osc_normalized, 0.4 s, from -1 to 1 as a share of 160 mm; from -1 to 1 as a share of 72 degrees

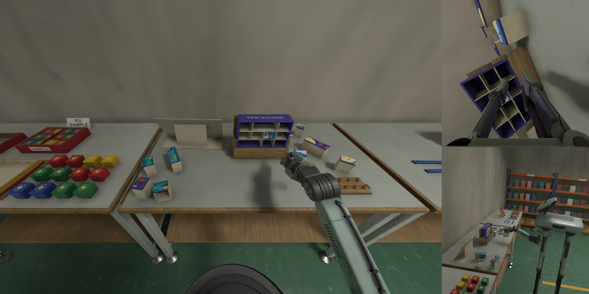R 766 -173 115, 91 15 -38, -41 37 -83, 26. Base. Head 11 39. Camera 240 17 558, 76 15 -63, 20 -98 0

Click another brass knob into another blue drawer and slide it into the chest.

[-0.131, -0.464, -0.156, 0.246, 0.386, -0.248, 0.56, 0.000, 0.000, 0.000, 0.000, 0.000]
